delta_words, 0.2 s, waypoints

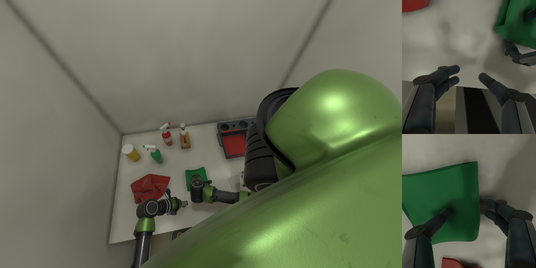R -24 956 213, 0 100 0, 15 0 -99, 56, tips 0 -37 145, 12 36 147, -12 36 147. L -120 890 92, 15 99 2, 93 -15 33, 34, tips 0 26 146, 12 -25 147, -12 -25 147. Base. Head -38 57. Camera 1781, 0 84 54, 100 0 0

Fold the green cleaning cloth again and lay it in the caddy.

R down 2 tipaway 0 close 1t500501501i500500500m500500500 L right 0 close 1t500500500i500500501m500500501 B500500500
